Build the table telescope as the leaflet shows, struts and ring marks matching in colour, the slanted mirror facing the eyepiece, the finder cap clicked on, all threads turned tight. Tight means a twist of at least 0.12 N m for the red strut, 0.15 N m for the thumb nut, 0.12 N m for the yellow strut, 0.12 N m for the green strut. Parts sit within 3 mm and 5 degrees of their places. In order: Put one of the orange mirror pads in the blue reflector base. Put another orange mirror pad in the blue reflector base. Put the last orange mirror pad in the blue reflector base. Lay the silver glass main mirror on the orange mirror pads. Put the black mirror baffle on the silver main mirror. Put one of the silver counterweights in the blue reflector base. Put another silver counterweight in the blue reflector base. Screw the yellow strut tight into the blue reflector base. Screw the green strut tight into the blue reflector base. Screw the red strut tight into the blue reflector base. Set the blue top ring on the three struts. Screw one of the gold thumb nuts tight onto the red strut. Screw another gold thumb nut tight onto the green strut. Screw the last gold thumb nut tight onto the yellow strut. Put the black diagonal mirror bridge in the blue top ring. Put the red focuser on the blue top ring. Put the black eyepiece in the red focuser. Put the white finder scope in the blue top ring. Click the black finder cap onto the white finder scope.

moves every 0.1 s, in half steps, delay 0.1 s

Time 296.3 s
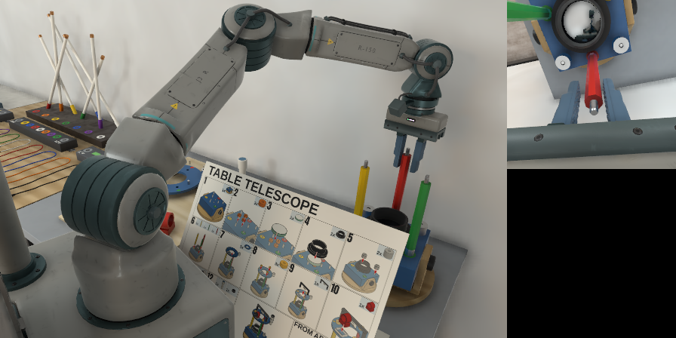C527 R584597438500600500420500560027e497528434

R500500500500376500500
R501500503500376500500
R501498498502376501500e507476477
R501500498502378501500
R500500500500378500500
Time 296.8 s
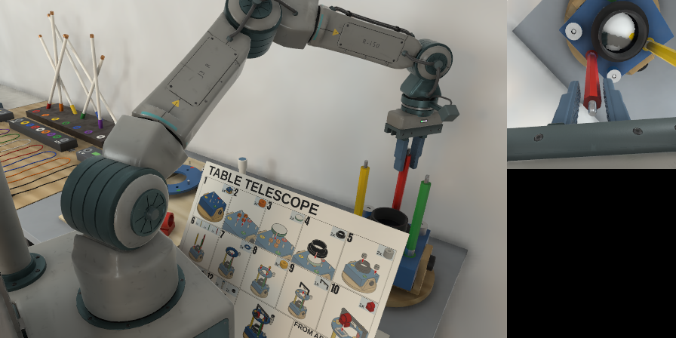C527 R584597438500600500412500453027e498522428

R500500500500376500500
R501498498500376500500e511480474
R500500500500376500500
R499500502500376500500
R498498499501378503500e512484472
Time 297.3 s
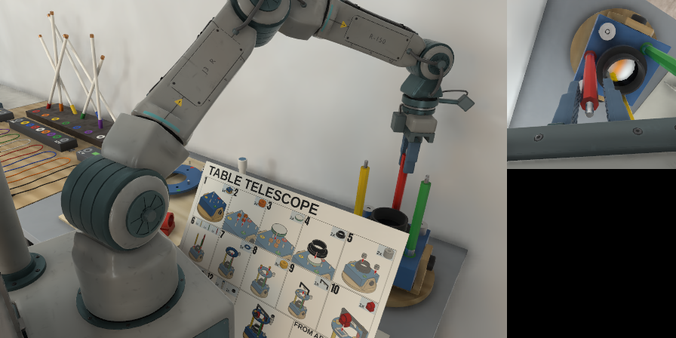C527 R584597438500600500504500400027e500516421

R501500498499378502500
R500500500500376500500
R500500500502376501500
R499498497502376501500e511490474
R501500498500378500500
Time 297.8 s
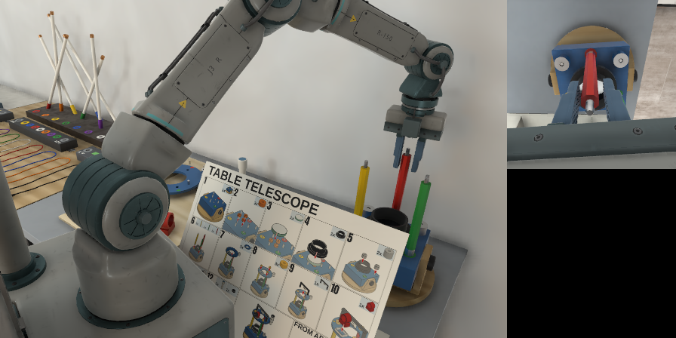C527 R584597438500600500592500460027e504512413

R499502502500378500500
R500500500500376500500
R501498498500376500500
R500500500500376500500
R500500500502378501500e513494475
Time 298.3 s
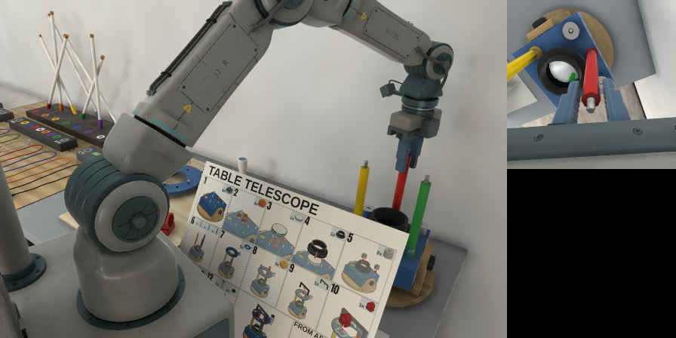C527 R584597438501600500576500565027e507509406

R500500500502378501500
R500500500500384500500
R500500500500426500500
R500500500500472500500
hold
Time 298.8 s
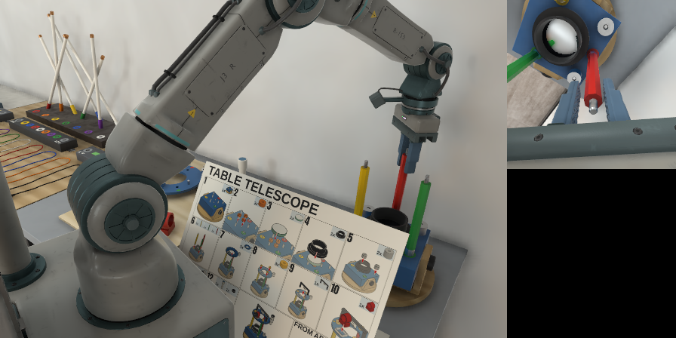C527 R584597438501600500488500599027e511508400

hold
R501500498500550500482
R501500498500600500500
R500500500500622500500e484504532
R500500496498624499500
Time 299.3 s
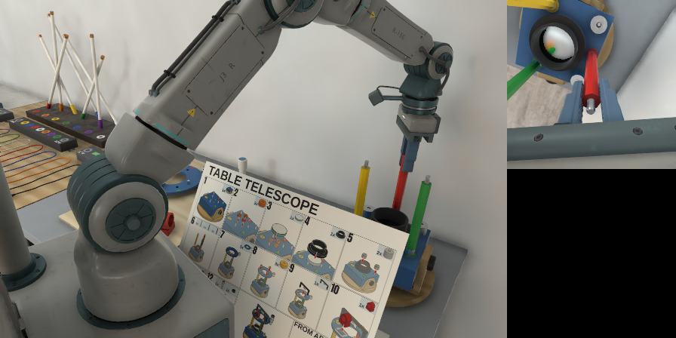C527 R584597439501600500519500598018e510508402

R499500497498624499500
R499500497498624499500
R500500500498624499500
R500500500498624499500e484514535
R500500500498624499500
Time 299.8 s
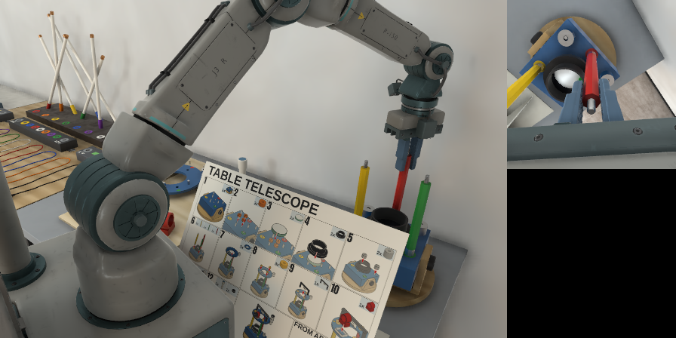C527 R584597438500600500597500525018e506510409

R501500498497624501500
R501500498497624501500
R501500498497622501500
R503500499497622501500e489522535
R503500499497624501500
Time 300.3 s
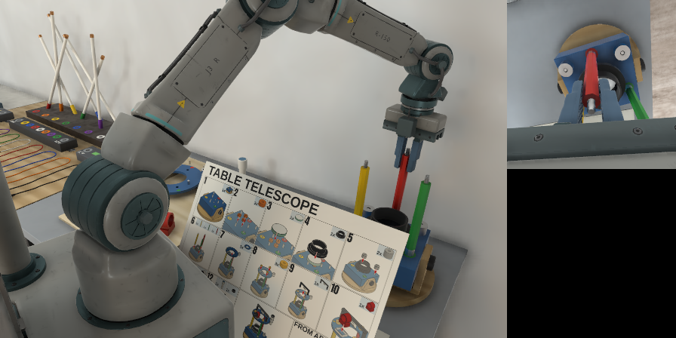C527 R583597438500600500564500423018e502513416

R504500497497624501500
R504500497497624501500
R504500497497624501500e492524529
R504500497497624501500
R502500496496624500500
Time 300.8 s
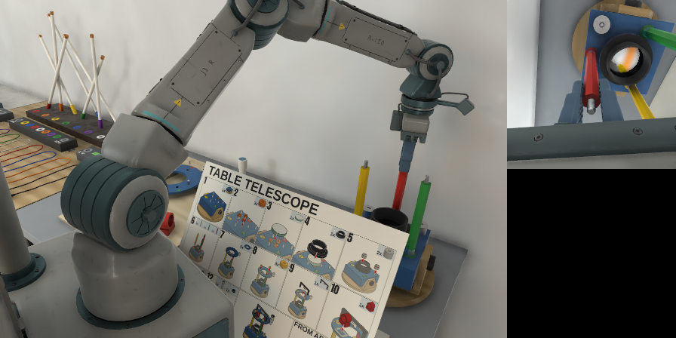C527 R583597439499600501459501409018e500518424

R503500495496624500500e493528528
R503500495497624501500
R503500495497624501500
R501500494496624503500e497530523
R500500496496622503500
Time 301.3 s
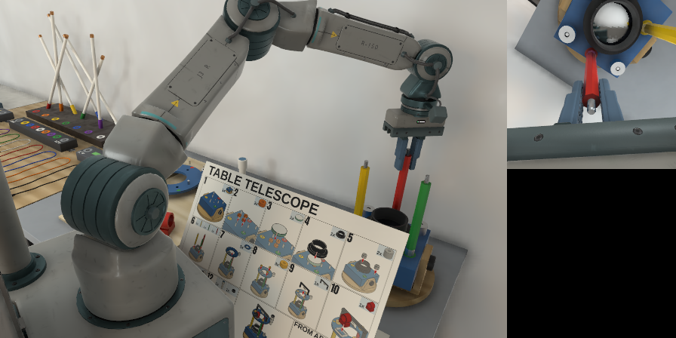C527 R583597439500600502400500498018e497524431

R500500496496622503500
R500500496499624502500e496530521
R500500496499624502500
R500500496499616502500
R500500496499574502500
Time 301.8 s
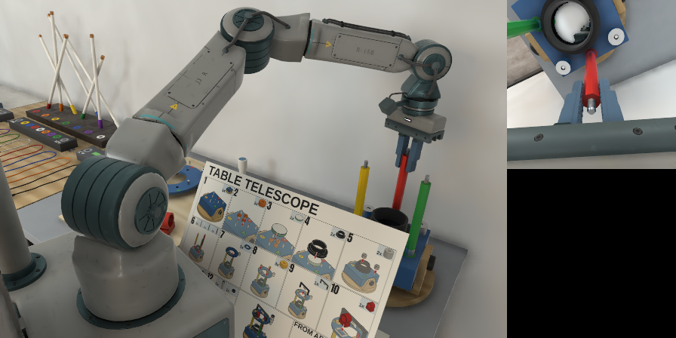C527 R584598439500600501454499589018e496531436

R499500497499530502500
hold
hold
R499500497499448502510e502496496
R499500497499398502509
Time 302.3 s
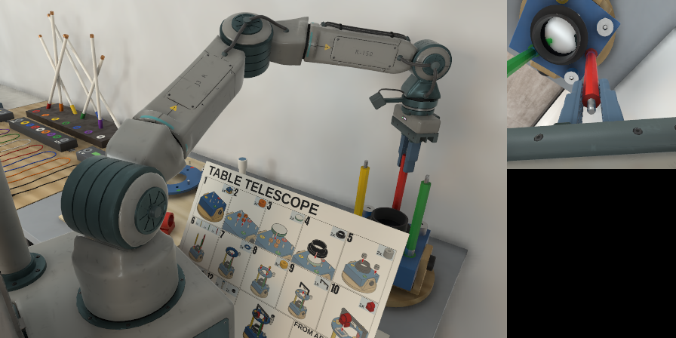C527 R584598439501600501486499599018e496533437

R499500497499376502500
R501500498500376500500e505476482
R500500500500376500500
R498500499500376500500
R497498501500376500500
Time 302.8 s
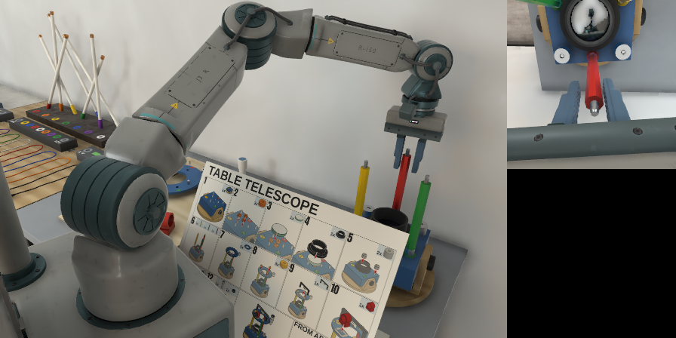C527 R584598438500600500408500540027e497528433

R498498499500378500500e506476480
R500500500500378500500
R500500500499376502500
R501498498500376500500
R500500500502376501500e508480475
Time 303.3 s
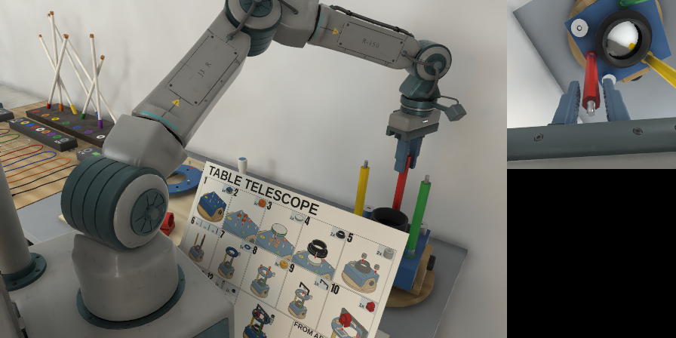C527 R583597438500600500424500435027e498520427

R500500500500378500500
R500500500500378500500
R501500498500376500500
R500500500500376500500e512482472
R499500502499376502500
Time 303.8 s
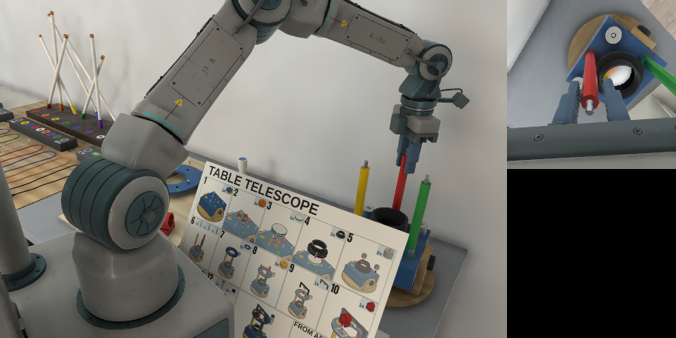C527 R584597438501600500526500403027e501515420

R499498502499376502500
R501498498502378501500e514488473
R501500498502378501500
R498502499500376500500
R500500500500376500500
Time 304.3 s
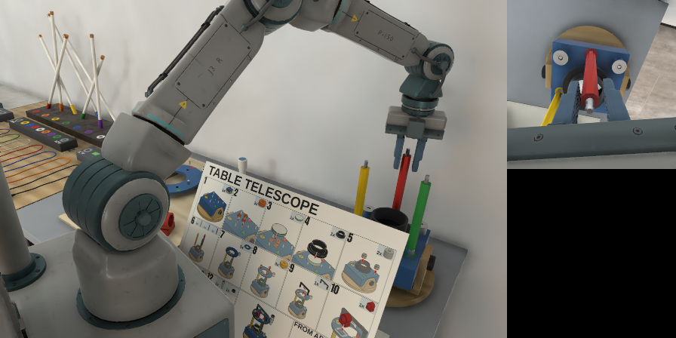C527 R584597438500600501598500481027e504511412

R500498500500376500500
R500498500502378501500e513494475
R500500500502378501500
R500500500500376500500
R500500500500376500500
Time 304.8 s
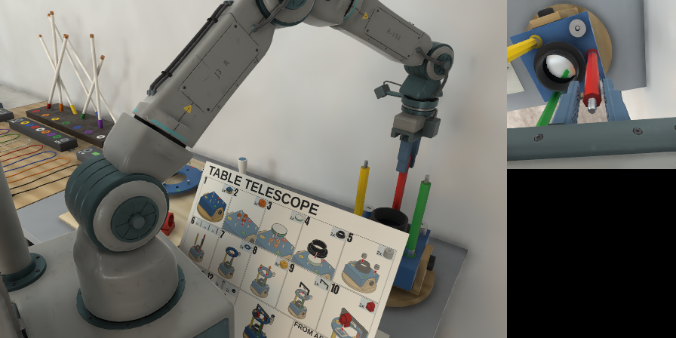C527 R584597438500600500560500580027e508509405

R498500499500386500500
R500500500500426500500
hold
R500500500
hold
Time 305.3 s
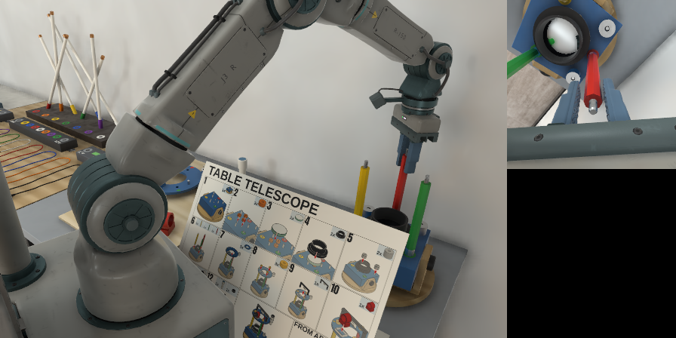C527 R584597438500600500486500599027e511508400

R500500500502508501483
R500500500500550500500e492502516
R501500498498596499500
R502500496498620499500
R502500496498624499500
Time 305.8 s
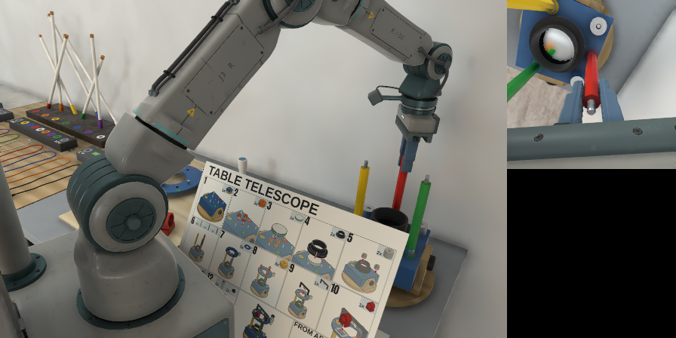C527 R583597439500600500520500598018e509509402

R501500498498624499500e483506534
R499500497496624498500
R499500497496624498500
R499500497498622499500
R499502497497622501500
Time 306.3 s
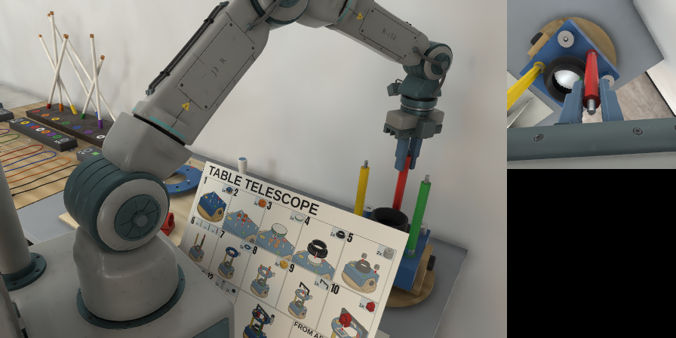C527 R583597439501600500597499524018e505510410

R499500497497624501500e486518536
R499500497497624501500
R499500497497624501500
R499500497497624501500
R499500497497624501500e488522532
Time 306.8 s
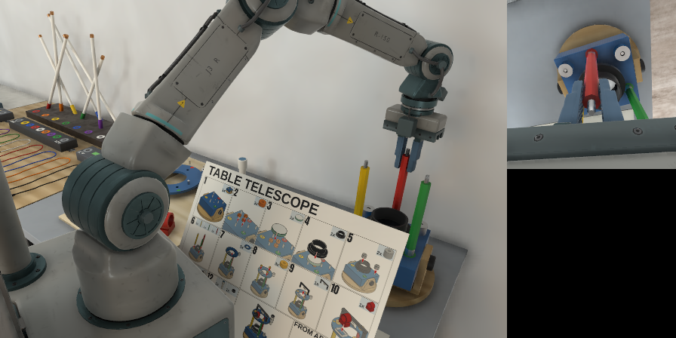C527 R583597439500600500564500423018e502513417

R499500497497624501500
R499500497496624500500
R500500496496622500500
R500502496497622501500e491526531
R499502497497624501500
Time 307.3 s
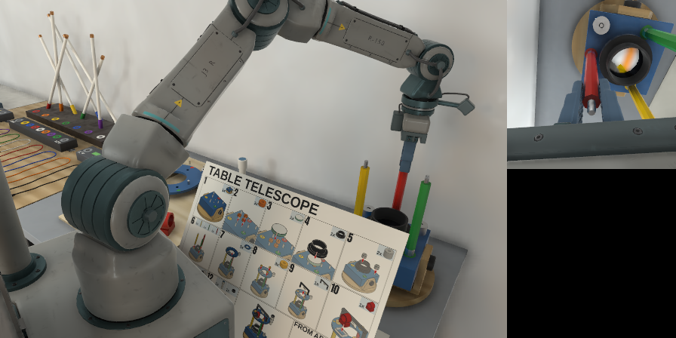C527 R583597439499600501459500409018e500518424

R499502497496624500500
R499502497496624500500
R499502497497624501500e493530526
R499502497497624501500
R499502497497622501500
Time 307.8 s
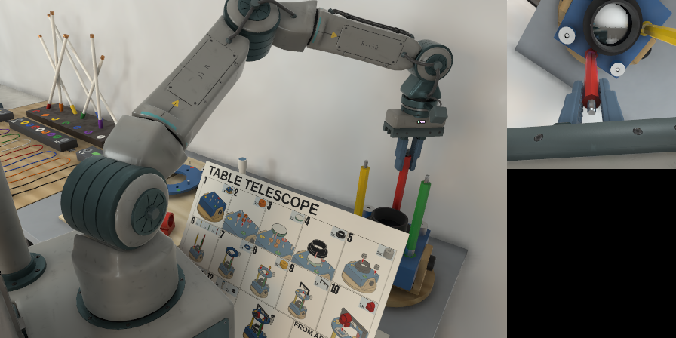C527 R583598439500600501400500498018e497525431

R499502497497622501500
R499502497499624502500e498530521
R499502497499624502500
R499502497499616502500
R499500497499574502500
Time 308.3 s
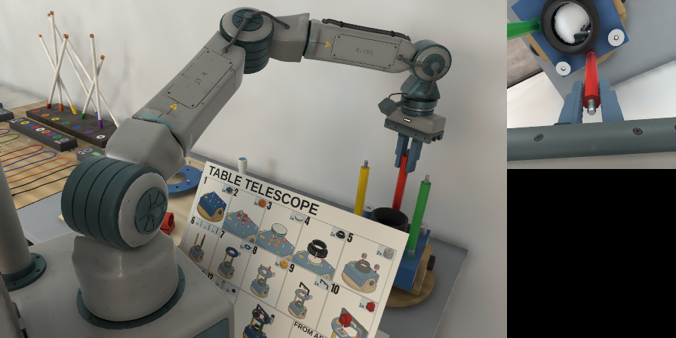C527 R583598439500600501454499589018e496531437

R499500497499528502500
hold
hold
R499500497499450502510e504498497
R499500497499400502509
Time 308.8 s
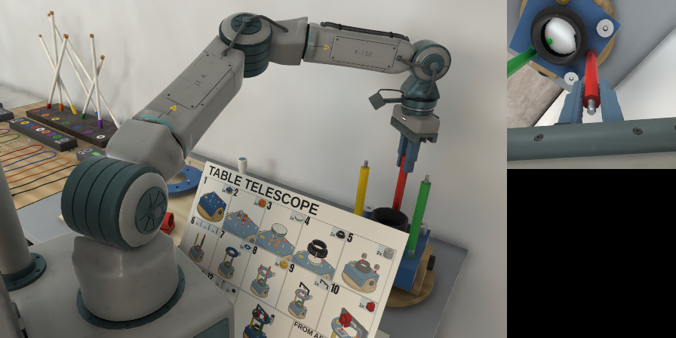C527 R583598439500600501486499599018e495533438

R500500500499376502500
R500500500500376500500
R500500500500376500500e502476483
R500500500500376500500
R500500500500376500500
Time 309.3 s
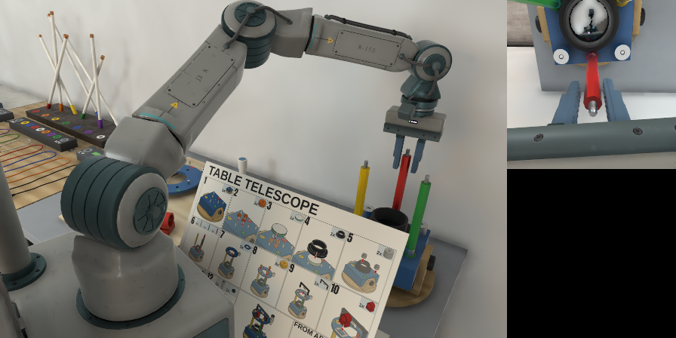C527 R583598438500600500408500540027e496527434

R500500500500376500500e506476479
R499500497500376500500
R500500500499378502500
R500498500500378500500
R500500500500376500500e507478477
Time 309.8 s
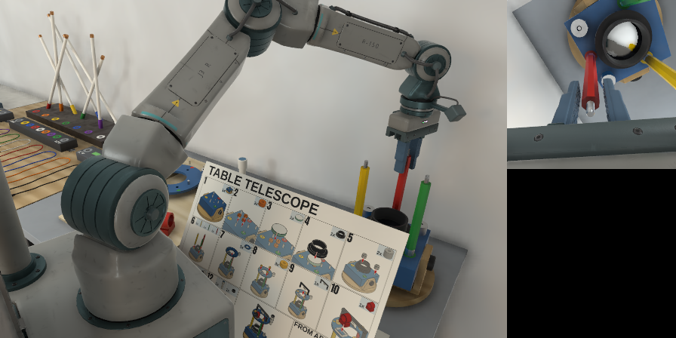C527 R583598438500600500424500435027e498521427

R500500500500376500500
R500500500499376502500
R501500498501378503500
R500498500502378501500e512484472
R500500500500376500500
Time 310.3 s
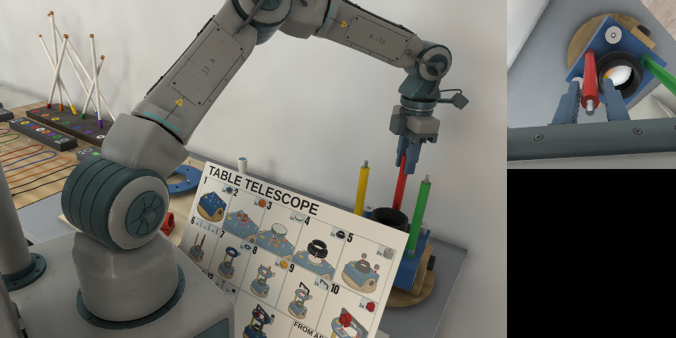C527 R583598438500600500526500403027e501515420

R499500502500376500500
R500500500500376500500
R501498498502376501500e514486473
R498500499502378501500
R500500500500378500500
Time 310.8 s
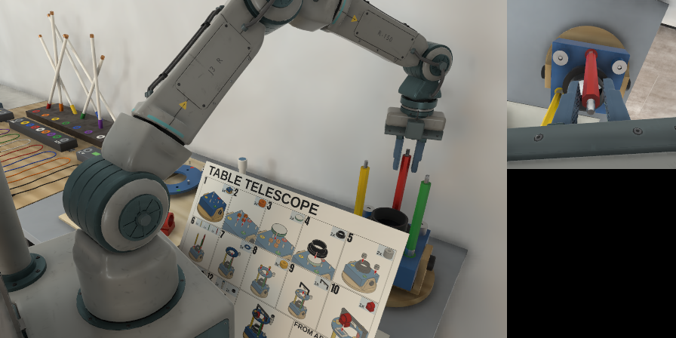C527 R583597438500600501598500482027e504511412

R500500500500376500500
R500498500500376500500
R500500500500376500500e513496475
R500500500500378500500
R500500500502378501500
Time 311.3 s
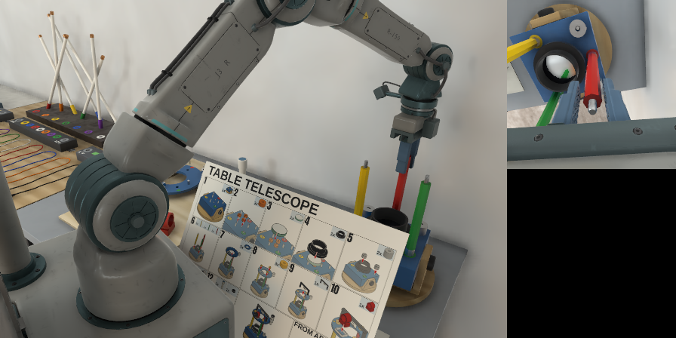C527 R583597438500600500559500581027e508509405

R501498498502384501500
R501500498500426500500
R500500500500472500500
hold
hold
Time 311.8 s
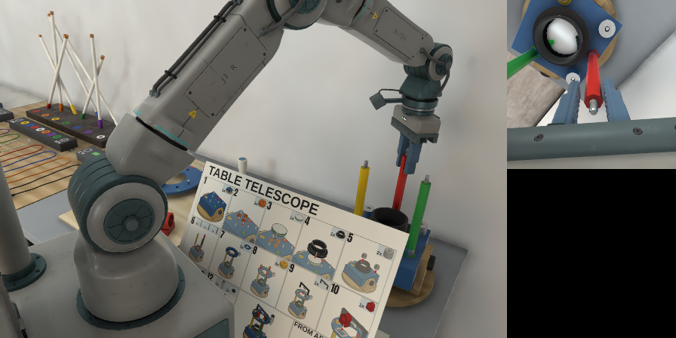C527 R584597438500600500486500599027e511508400

R498500499500550500482e491500518
R500500500498600499500
R499502497498624499500
R500500496498624499500
R499500497496624498500
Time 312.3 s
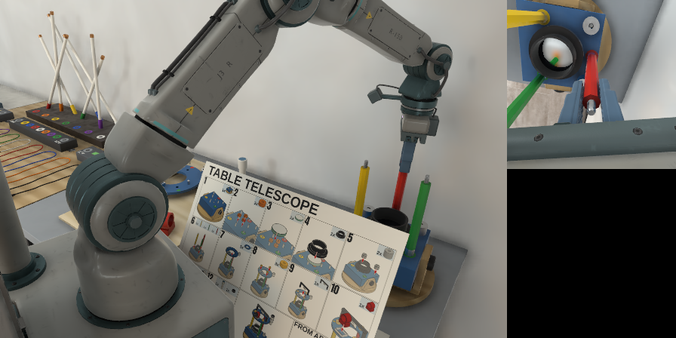C527 R583597439500600501541499591018e509509404

R499502497496624498500e482510536
R499502497497624501500
R499502497497624501500
R499502497497624501500
R499502497497624501500e486516536
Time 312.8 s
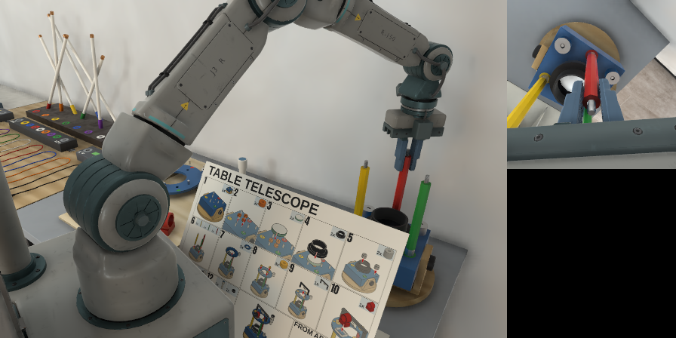C527 R583597439501600501600499502018e505511411

R499502497497624501500
R499502497497622501500
R499502497497622501500
R499502497496624503500e489526535
R499502497496624503500
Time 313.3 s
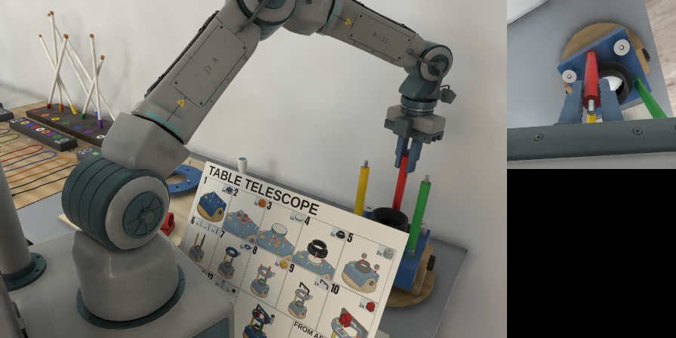C527 R583598439500600501546500411018e501514418

R499502497497624501500
R499502497497624501500
R499502497497624501500e492526529
R499500497497624501500
R499500497497624501500
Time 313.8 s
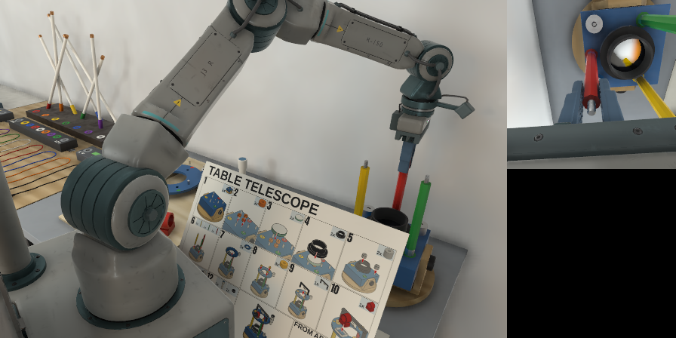C527 R583598439500600501439501420018e499520426

R499500497497622501500e493530528
R499500497497622501500
R499500497497624501500
R499500497497624501500
R499500497496624503500e497532523
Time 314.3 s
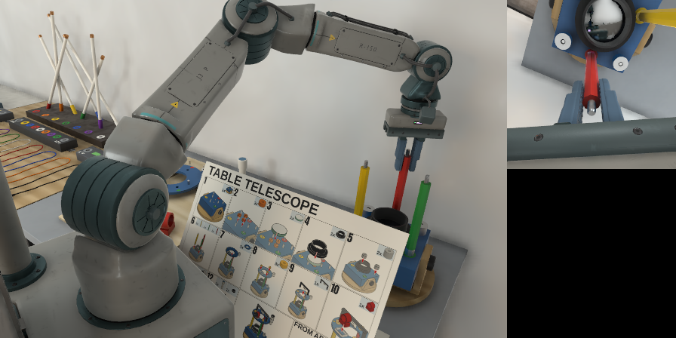C527 R583598439500600501402500520018e497526432

R499500497499624502500
R499500497499624502500
R499500497499614502500e500530518
R499500497499574502500
hold
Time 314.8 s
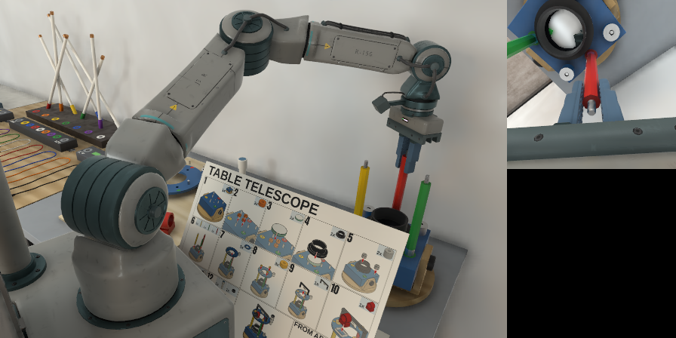C527 R583598439500600501473499596018e495533438

hold
hold
R499500497499450502510
R499500497499400502509
R500500500500376500500e504476484
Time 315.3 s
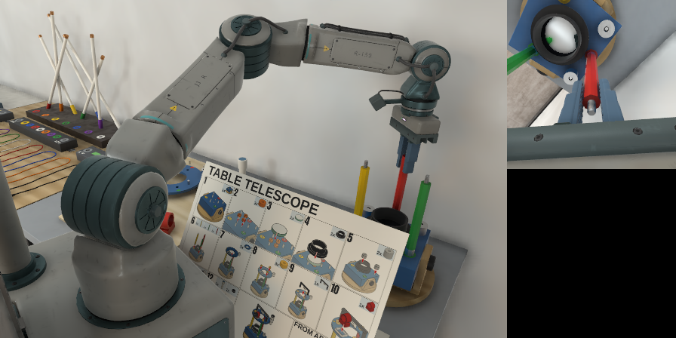C527 R583598438500600501474500597028e496533438

R499500502500376500500
R499500502500376500500
R501500498500376500500
R501500498500376500500e506478480
R500500500500378500500
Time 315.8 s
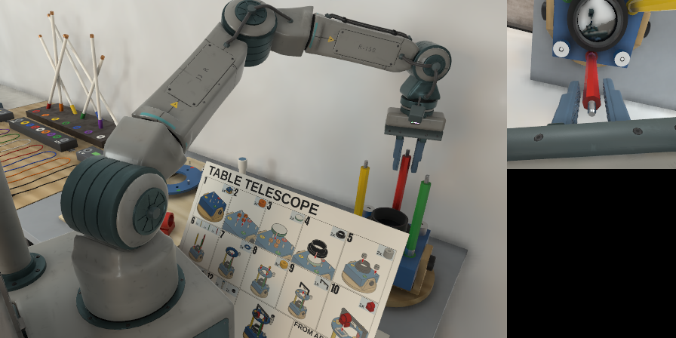C527 R583598438500600500402500518027e497526432

R500500500500378500500
R500498500500376500500
R500498500500376500500e509478478
R499500502499376502500
R500500500499376502500
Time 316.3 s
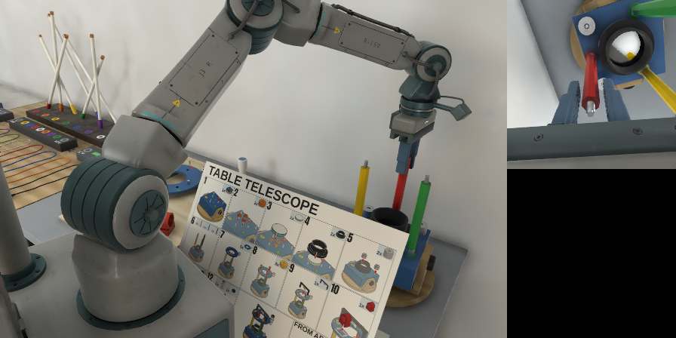C527 R583598438501600500441501419027e498520426

R501500498502376501500
R501498498502378501500e509480473
R498500499500378500500
R499500502500376500500
R500500500500376500500
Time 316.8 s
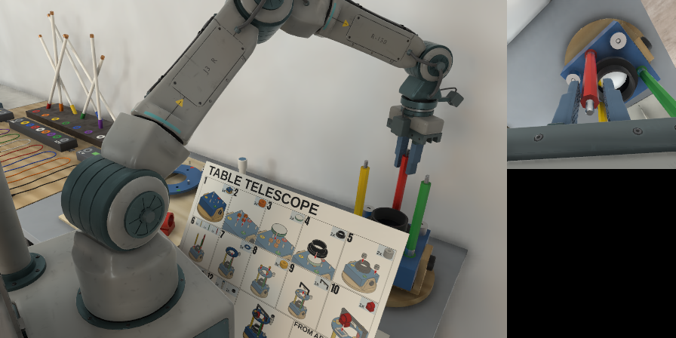C527 R583598439500600500547500412027e501514419

R501500498500376500500e512488472
R500500500500378500500
R499500502502378501500
R500498500502376501500
R501498498500376500500e512492477
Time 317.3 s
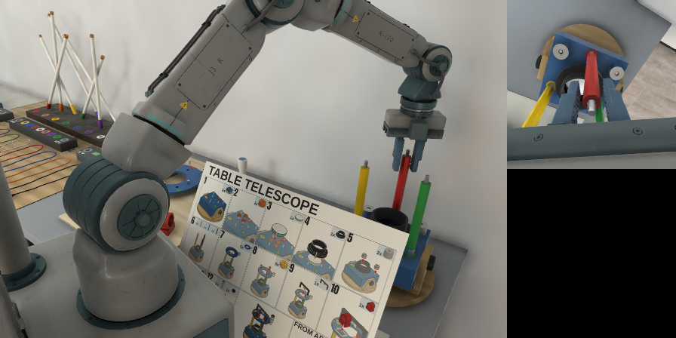C527 R583598439500600501600500504027e505511411

R500500500500376500500
R497502501500378500500
R501500498500378500500
R501498498500376500500
R500498500500384500500e514498478
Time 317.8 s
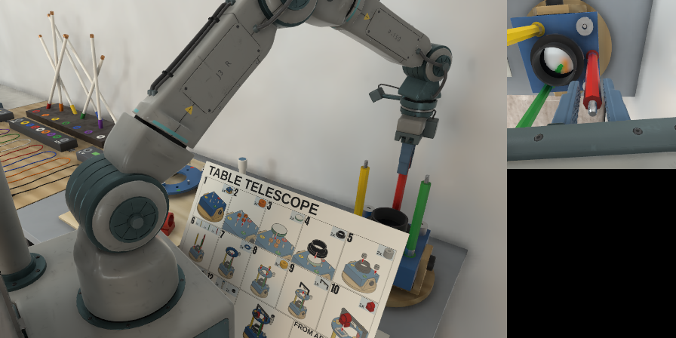C527 R583598438500600500540500592027e509509404

R500500500500426500500
hold
hold
hold
hold
hold
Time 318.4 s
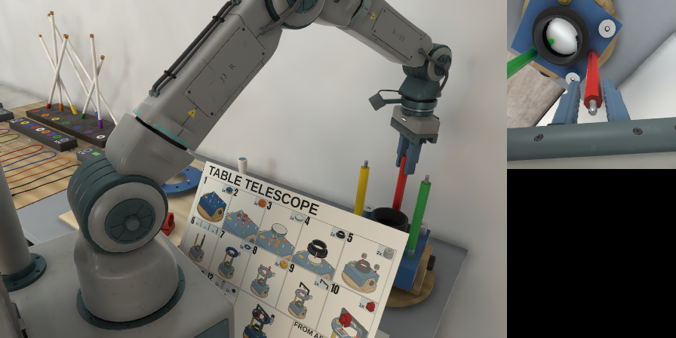C527 R584598438501600500486500599027e510508400

R499500502
hold
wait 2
R498502499500548500482
R498502499500598500500
R500500500500622500500
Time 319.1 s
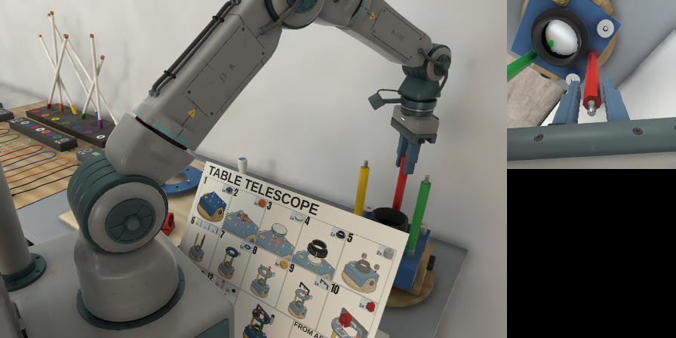C527 R583598439501600500498500600019e510508401

R500500500500624500500e484506532
R501500498498624499500
R499500497498624499500
R499500497498624499500
R499500497498624499500
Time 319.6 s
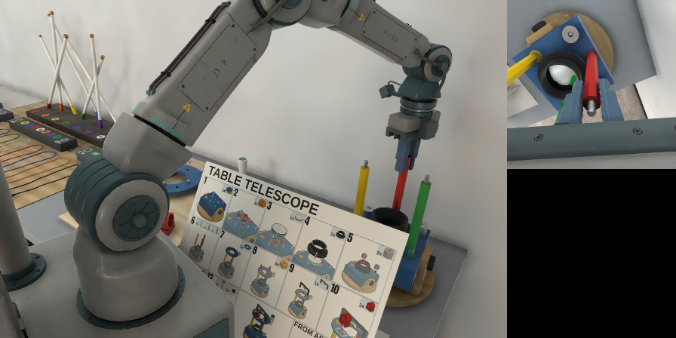C527 R583598439500600501589499546018e506510408

R499500497497624501500e483514536
R499500497497624501500
R499500497497622501500
R499500497497622501500
R496500498497624501500
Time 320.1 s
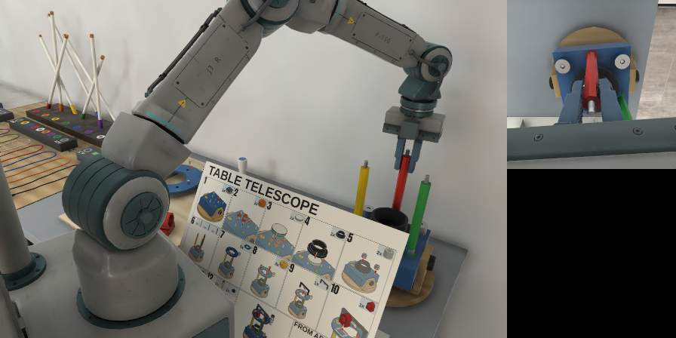C527 R584598439501600501580500440018e503513416

R496500498497624501500e487524534
R496500498497624501500
R496500498497624501500
R498500499497624501500
R498500499497622501500e492528532
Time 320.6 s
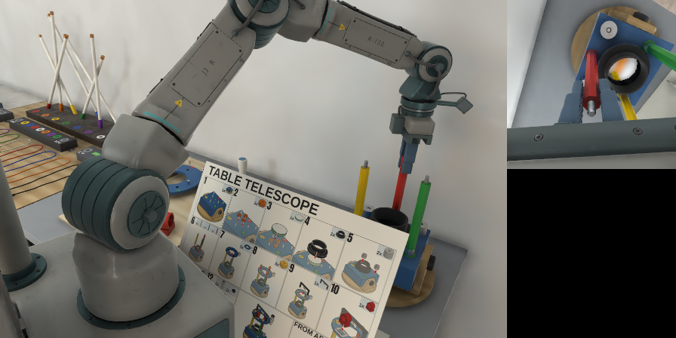C527 R584598439500600500480501402018e500518423

R498500499497622501500
R498500499497624501500
R498500499497624501500
R498500499497624501500e495530527
R498500499497622501500
